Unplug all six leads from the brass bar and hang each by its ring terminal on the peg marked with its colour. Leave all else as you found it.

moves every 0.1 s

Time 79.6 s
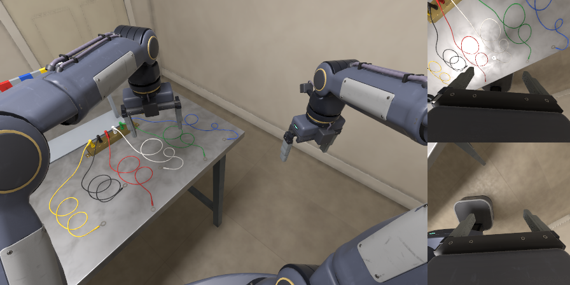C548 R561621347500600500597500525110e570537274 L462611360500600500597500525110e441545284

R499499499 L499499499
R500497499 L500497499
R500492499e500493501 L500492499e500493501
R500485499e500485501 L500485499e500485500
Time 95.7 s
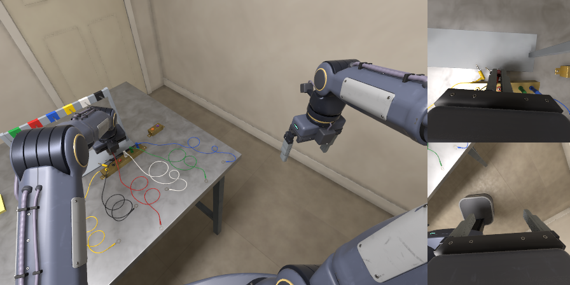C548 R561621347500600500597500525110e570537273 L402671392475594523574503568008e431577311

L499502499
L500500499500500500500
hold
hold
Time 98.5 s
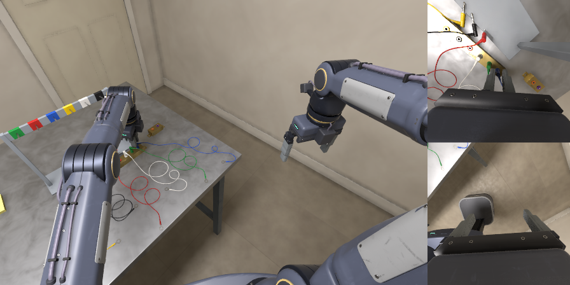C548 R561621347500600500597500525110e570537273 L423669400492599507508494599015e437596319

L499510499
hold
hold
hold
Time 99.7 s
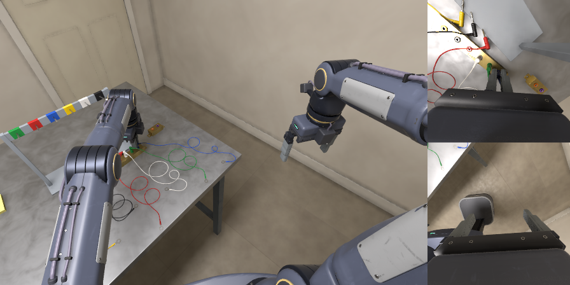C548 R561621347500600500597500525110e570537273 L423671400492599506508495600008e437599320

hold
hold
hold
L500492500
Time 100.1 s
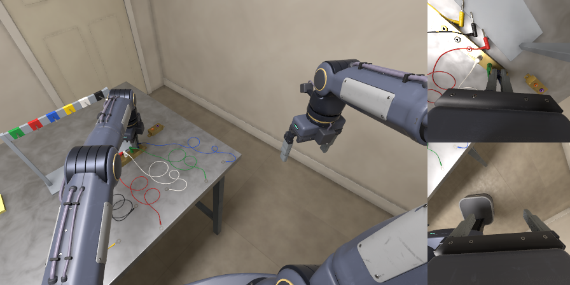C548 R561621347500600500597500525110e570537273 L423671400492599506508495600008e437599320

L500484500
L500476500502501500500
L498471501504502502500
L492482507507508507500
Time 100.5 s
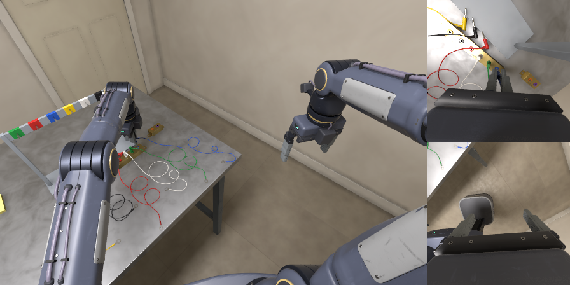C548 R561621347500600500597500525110e570537273 L423663401490599509510492599008e438594319

L486499511508514513500
L484510512509516515500
L487516510509514513500
L491519506506509509500
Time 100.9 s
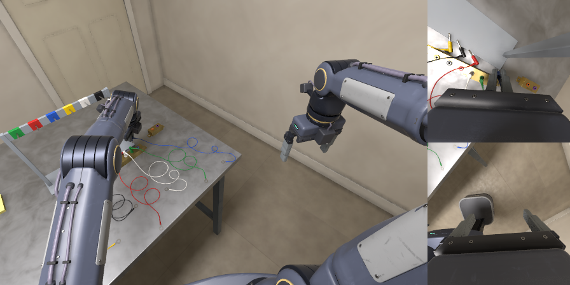C548 R561621347500600500597500525110e570537273 L417668406475594524533484593008e441589317

L495516503503505504510
L498510501
L498502499501501501500
hold
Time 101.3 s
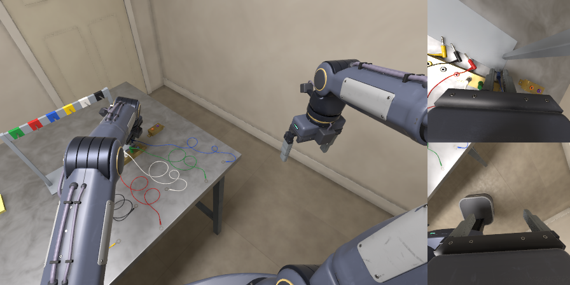C548 R561621347500600500597500525110e570537273 L416672407473593527536484592018e442590318

L500499499
L500499499
hold
hold
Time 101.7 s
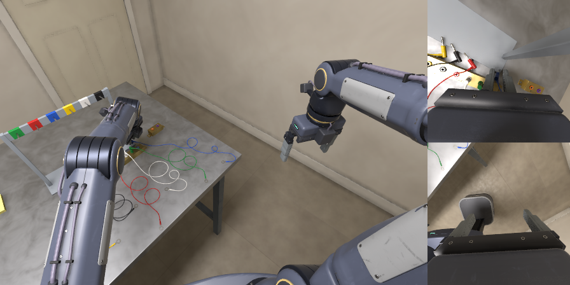C548 R561621347500600500597500525110e570537273 L416671407473593527536484592018e442590318

hold
hold
hold
hold
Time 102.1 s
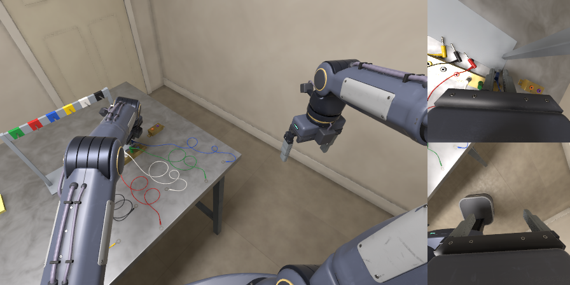C548 R561621347500600500597500525110e570537273 L416671407473593527536484592018e442590318

hold
hold
hold
hold
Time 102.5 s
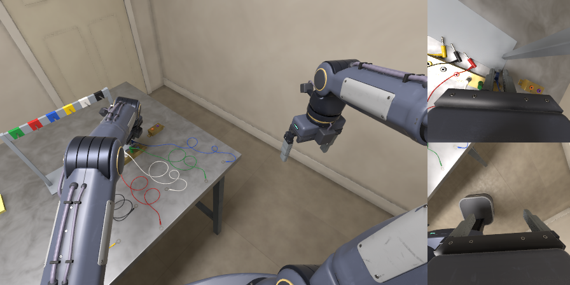C548 R561621347500600500597500525110e570537273 L416671407473593527536484592018e442590318

hold
hold
hold
hold
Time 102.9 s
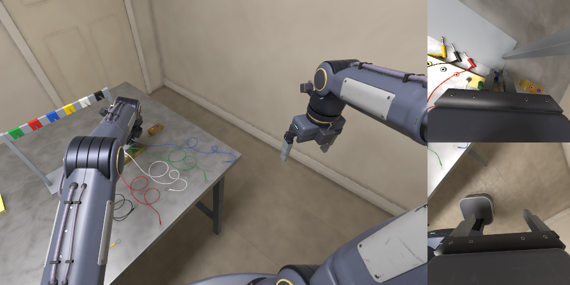C548 R561621347500600500597500525110e570537273 L416671407473593527536484592018e442590318

L500497499
L500486497499499499500
L501474494498498498500
L504474483492495494500
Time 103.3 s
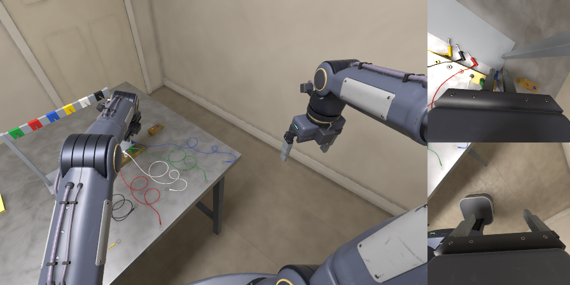C548 R561621347500600500597500525110e570537273 L417665405475594524534485593018e442587317

L508485472487492490500
L508496471486491489500
R499499499 L507504475488493491500
L504512485492496495500
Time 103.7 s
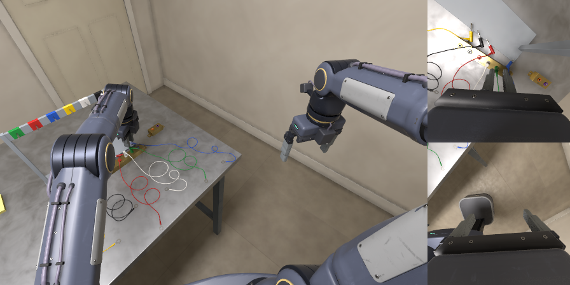C548 R561621347500600500597500525110e570537273 L420664395486599505523498597018e439586317

L501516494
L500517498
L500516499500500500482
L500511498
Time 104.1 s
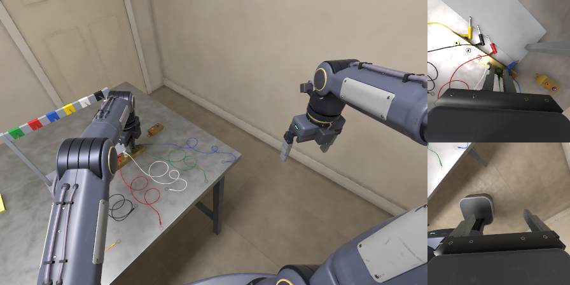C548 R561621347500600500597500525110e570537273 L420671395486599503522500598018e438591318

hold
hold
hold
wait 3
L499491499
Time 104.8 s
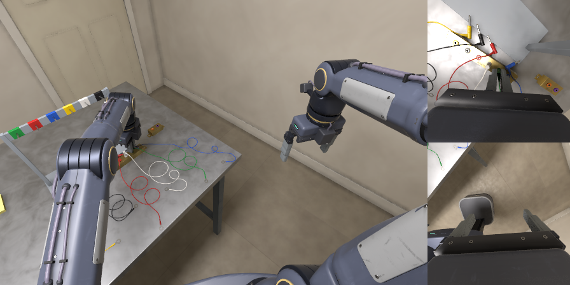C548 R561621347500600500597500525110e570537273 L420671395487599503522500598008e438591318

L499483499
L499476499
L497476500502501502500
L491488505505506507500
